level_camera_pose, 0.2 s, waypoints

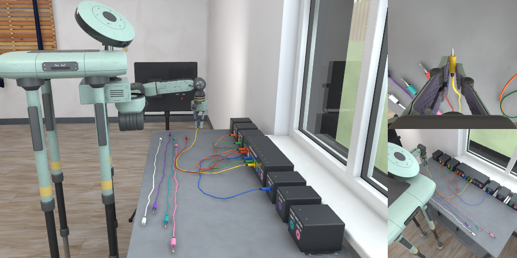R 33 520 1824, 0 100 0, 91 0 -42, 10. Base. Camera 597, 0 29 96, 100 0 0
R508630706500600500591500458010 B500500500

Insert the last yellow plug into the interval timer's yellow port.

R513630699500600500583500444000
